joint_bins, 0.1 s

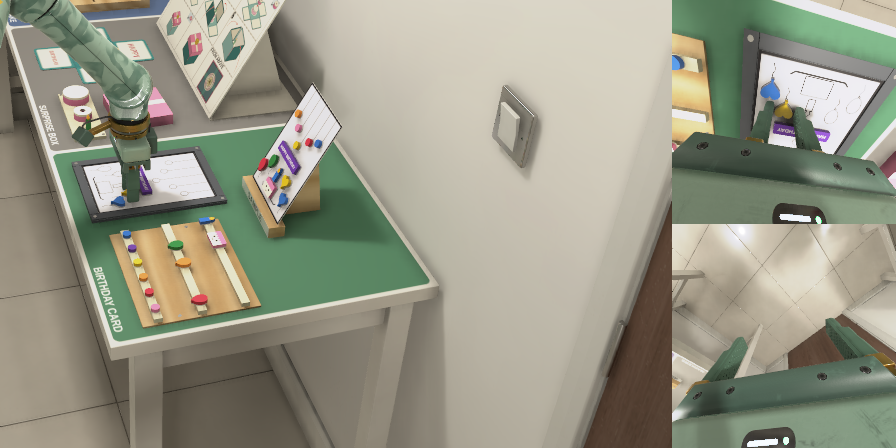R joints 105 54 -71 87 -148 146 155, 537 -355 1045, 0 0 -100, 0 100 0, 110. L joints 34 122 -74 105 129 -47 18, 218 625 840, 0 0 -100, -49 87 0, 29. Torso joints 249. Base. Camera 675 -858 1941, -5 80 -60, 99 14 10

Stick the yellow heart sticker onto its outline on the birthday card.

128 128 128 128 128 128 128 255 127 130 134 128 131 122 131 66 128 128 128 128
